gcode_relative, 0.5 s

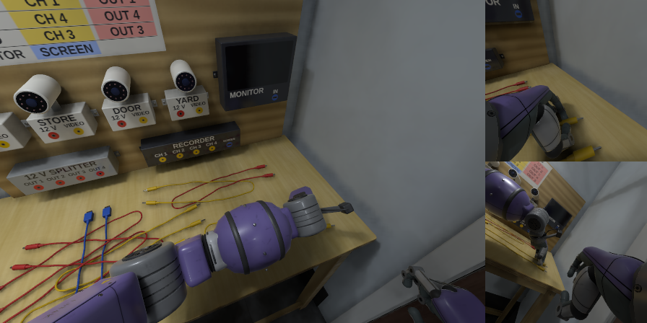R 286 -300 81, 57 5 -82, 82 7 57, 18, tips 17 24 106, 17 70 108, 6 43 75, -10 40 66. L 520 -210 -4, 6 -45 -89, -99 -13 0, 0, tips 18 -35 106, 20 -56 108, 6 -43 66, -10 -41 58. Base. Head 0 43. Camera 177 0 514, 74 0 -68, 0 -100 0

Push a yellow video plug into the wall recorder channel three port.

T2 G91 G1 X0.5 Y-0.2 Z37.1
T2 M100 (thumb) 0.0 4.7 3.0
T2 M100 (index) -1.0 -4.7 2.8
T2 M100 (middle) 0.0 -1.0 -1.5
T2 M100 (ring) 0.0 -1.8 -1.9
